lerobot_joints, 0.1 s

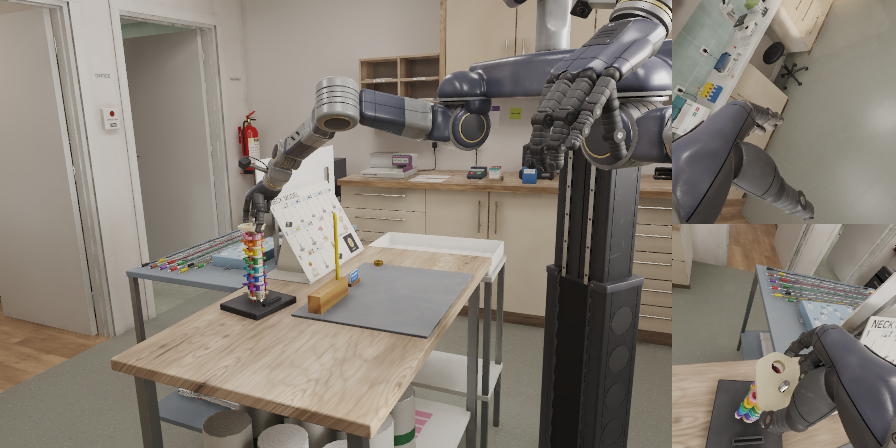R joints 8 100 116 79 -85 -29 -9, 480 -613 238, 24 2 -97, 13 -99 2, 50, tips 15 3 124, 15 91 125, 6 45 62, -10 43 56, -22 42 51. L joints 90 93 -40 107 96 -102 19, 363 379 499, 0 0 -100, -100 0 0, 96, tips 15 12 123, 21 -106 124, 4 -106 125, -13 -107 122, -28 -104 102. Torso joints 736. Base. Camera 831 805 565, -38 -90 -23, -92 40 -4
{"right_j1.pos": 7.8, "right_j2.pos": 99.9, "right_j3.pos": 116.2, "right_j4.pos": 78.8, "right_j5.pos": -84.6, "right_j6.pos": -29.5, "right_j7.pos": -8.9, "right_grip.pos": 52, "right_thumb_x.pos": 14.8, "right_thumb_y.pos": 2.7, "right_thumb_z.pos": 124.4, "right_index_x.pos": 14.7, "right_index_y.pos": 90.7, "right_index_z.pos": 125.3, "right_middle_x.pos": 6.3, "right_middle_y.pos": 44.9, "right_middle_z.pos": 62.2, "right_ring_x.pos": -10.4, "right_ring_y.pos": 42.6, "right_ring_z.pos": 55.8, "right_little_x.pos": -21.9, "right_little_y.pos": 41.7, "right_little_z.pos": 50.9, "left_j1.pos": 90.3, "left_j2.pos": 92.9, "left_j3.pos": -39.8, "left_j4.pos": 106.9, "left_j5.pos": 96.3, "left_j6.pos": -101.7, "left_j7.pos": 19.4, "left_grip.pos": 100, "left_thumb_x.pos": 15.1, "left_thumb_y.pos": 12.0, "left_thumb_z.pos": 123.1, "left_index_x.pos": 21.1, "left_index_y.pos": -105.7, "left_index_z.pos": 124.2, "left_middle_x.pos": 4.0, "left_middle_y.pos": -106.2, "left_middle_z.pos": 125.3, "left_ring_x.pos": -12.5, "left_ring_y.pos": -106.9, "left_ring_z.pos": 121.6, "left_little_x.pos": -28.1, "left_little_y.pos": -104.4, "left_little_z.pos": 102.2, "t1.pos": 736.3, "forward.pos": 0.0, "left.pos": 0.0, "turn_left.pos": 0.0}

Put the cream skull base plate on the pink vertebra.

{"right_j1.pos": 7.8, "right_j2.pos": 100.0, "right_j3.pos": 116.2, "right_j4.pos": 78.8, "right_j5.pos": -84.6, "right_j6.pos": -29.4, "right_j7.pos": -8.9, "right_grip.pos": 61, "right_thumb_x.pos": 14.8, "right_thumb_y.pos": -3.8, "right_thumb_z.pos": 124.4, "right_index_x.pos": 14.7, "right_index_y.pos": 97.2, "right_index_z.pos": 125.3, "right_middle_x.pos": 6.3, "right_middle_y.pos": 43.4, "right_middle_z.pos": 67.2, "right_ring_x.pos": -10.4, "right_ring_y.pos": 41.6, "right_ring_z.pos": 58.8, "right_little_x.pos": -21.9, "right_little_y.pos": 40.7, "right_little_z.pos": 53.4, "left_j1.pos": 90.3, "left_j2.pos": 92.9, "left_j3.pos": -39.8, "left_j4.pos": 106.9, "left_j5.pos": 96.3, "left_j6.pos": -101.7, "left_j7.pos": 19.4, "left_grip.pos": 100, "left_thumb_x.pos": 15.1, "left_thumb_y.pos": 12.0, "left_thumb_z.pos": 123.1, "left_index_x.pos": 21.1, "left_index_y.pos": -105.7, "left_index_z.pos": 124.2, "left_middle_x.pos": 4.0, "left_middle_y.pos": -106.2, "left_middle_z.pos": 125.3, "left_ring_x.pos": -12.5, "left_ring_y.pos": -106.9, "left_ring_z.pos": 121.6, "left_little_x.pos": -28.1, "left_little_y.pos": -104.4, "left_little_z.pos": 102.2, "t1.pos": 736.3, "forward.pos": 0.0, "left.pos": -0.1, "turn_left.pos": 0.0}
